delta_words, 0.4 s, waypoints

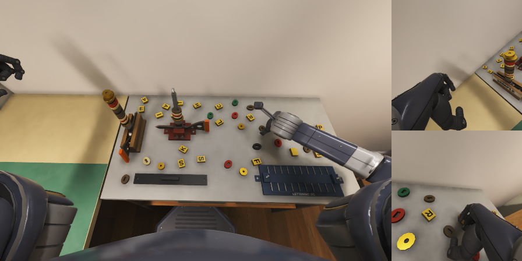R 309 624 376, -12 99 12, 68 0 73, 24, tips 17 20 107, 17 74 108, 6 44 74, -10 40 66, -21 39 60. L -492 335 328, 9 100 -1, -19 0 -98, 26, tips 16 -19 107, 16 -75 108, 6 -44 74, -10 -40 66, -21 -39 59. Base. Head 1 60. Camera 1414, 0 87 50, 100 0 0

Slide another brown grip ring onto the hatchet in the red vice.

R left 6 down 36 away 5 close 1t501500500i500500500m500500499r500500500l500500500 L right 0 close 1t500500501i500500500m500500500r500500500l500500500 B500500500
